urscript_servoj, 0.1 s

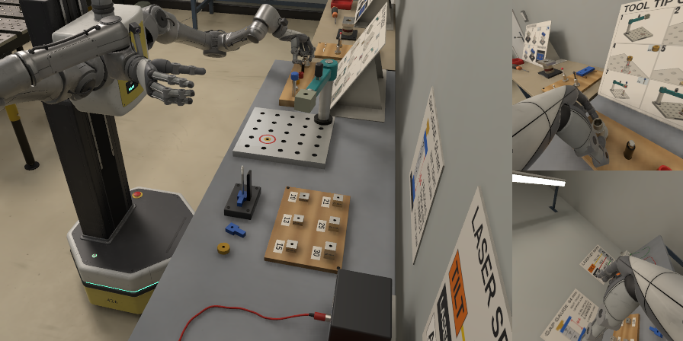R joints -29 107 62 144 -145 90 -9, 493 -405 1188, 99 13 -3, 13 -99 8, 104, tips 9 -10 133, 25 112 135, 7 113 135, -11 113 131. L joints 21 56 -9 124 30 -92 97, 633 422 892, 41 -31 -86, -60 -80 0, 20, tips 15 -23 122, 18 -72 124, 7 -47 80, -11 -43 71. Torso joints 575. Base. Camera 841 -1266 1621, -19 78 -60, 97 24 0
servoj([-0.5017, 1.8664, 1.0768, 2.5128, -2.5286, 1.5677, -0.1492]) # right
rq_move(0) # right
set_thumb([0.009, -0.010, 0.133]) # right
set_index([0.025, 0.112, 0.135]) # right
set_middle([0.007, 0.113, 0.135]) # right
set_ring([-0.011, 0.113, 0.131]) # right
servoj([0.3747, 0.9786, -0.1548, 2.1653, 0.5246, -1.6007, 1.6866]) # left
rq_move(206) # left
set_thumb([0.015, -0.023, 0.122]) # left
set_index([0.018, -0.072, 0.124]) # left
set_middle([0.007, -0.047, 0.080]) # left
set_ring([-0.011, -0.043, 0.071]) # left
set_torso([0.575])
set_base([0.000, 0.000, 0.0000])

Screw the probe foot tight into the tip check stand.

servoj([0.3710, 0.9772, -0.1521, 2.1665, 0.5222, -1.5962, 1.6875]) # left
rq_move(220) # left
set_thumb([0.016, -0.027, 0.122]) # left
set_index([0.018, -0.067, 0.124]) # left
set_ring([-0.010, -0.043, 0.071]) # left
